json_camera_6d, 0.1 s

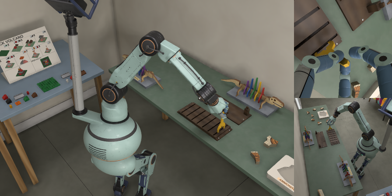R 408 84 1692, 50 45 74, 83 1 -56, 9, tips 0 -7 147, 17 10 147, -7 9 145. Base. Camera 1282, -5 -77 -64
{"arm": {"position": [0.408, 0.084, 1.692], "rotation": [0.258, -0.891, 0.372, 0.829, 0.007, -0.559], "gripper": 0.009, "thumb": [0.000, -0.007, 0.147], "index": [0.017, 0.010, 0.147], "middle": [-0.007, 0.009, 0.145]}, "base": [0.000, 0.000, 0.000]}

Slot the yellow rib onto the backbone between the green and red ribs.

{"arm": {"position": [0.407, 0.074, 1.683], "rotation": [0.259, -0.891, 0.372, 0.829, 0.007, -0.560], "gripper": 0.000, "thumb": [0.000, 0.001, 0.142], "index": [0.017, 0.010, 0.147], "middle": [-0.003, 0.002, 0.142]}, "base": [0.000, 0.000, 0.000]}
